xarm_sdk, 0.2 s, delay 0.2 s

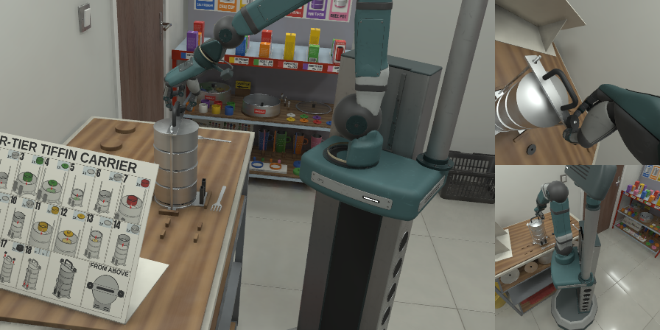R 239 -409 1147, -20 -19 -96, 70 -72 0, 17, tips 17 24 124, 15 69 126, 6 44 66. Base. Camera 1176 459 1620, -74 -51 -45, -59 80 6
arm.set_servo_cartesian([238.7, -409.1, 1146.8, -179.8, 16.2, 44.2])
arm.set_gripper_position(150)
arm.move_thumb(16.6, 24.3, 124.2)
arm.move_index(14.9, 68.7, 125.7)
arm.move_middle(6.5, 43.8, 65.7)
base.move(0.0, 0.0, 0.0)

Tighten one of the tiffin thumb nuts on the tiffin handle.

arm.set_servo_cartesian([238.0, -409.4, 1147.5, -180.0, 11.6, 38.1])
arm.set_gripper_position(164)
arm.move_thumb(15.7, 23.0, 124.2)
arm.move_index(14.8, 70.5, 125.8)
arm.move_middle(6.5, 43.5, 72.6)
base.move(-0.1, 0.0, 0.0)
